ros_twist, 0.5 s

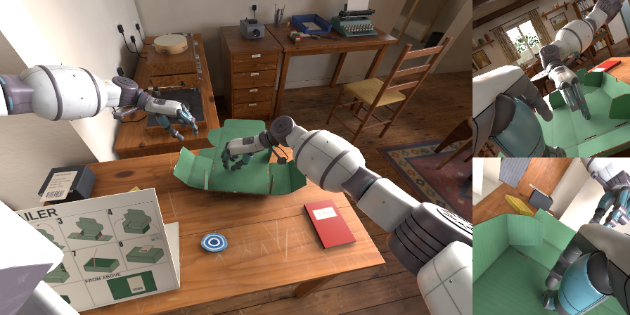R 626 301 807, -14 31 -94, -39 86 34, 0, tips 22 46 153, 24 72 155, 8 54 93. L 612 480 910, 9 -46 -88, -41 79 -45, 28, tips 21 -24 153, 22 -92 155, 8 -55 93. Base. Head 29 49. Camera 183 36 1439, 58 32 -75, 48 -88 0

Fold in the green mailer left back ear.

right_twist: {linear: {x: 0.000, y: 0.000, z: 0.000}, angular: {x: 0.00, y: 0.00, z: 0.00}}
right_gripper: {position: 0.017}
right_thumb: {thumb_x: 0.000, thumb_y: 0.000, thumb_z: 0.000}
right_index: {index_x: 0.000, index_y: 0.000, index_z: 0.000}
right_middle: {middle_x: 0.000, middle_y: 0.000, middle_z: 0.000}
left_twist: {linear: {x: 0.055, y: -0.041, z: -0.104}, angular: {x: 0.00, y: 0.04, z: -0.01}}
left_gripper: {position: 0.028}
left_thumb: {thumb_x: 0.000, thumb_y: 0.000, thumb_z: 0.000}
left_index: {index_x: 0.000, index_y: 0.000, index_z: 0.000}
left_middle: {middle_x: 0.000, middle_y: 0.000, middle_z: 0.000}
cmd_vel: {linear: {x: 0.000, y: 0.000}, angular: {z: 0.000}}
head: {pan: 0.00, tilt: 0.00}
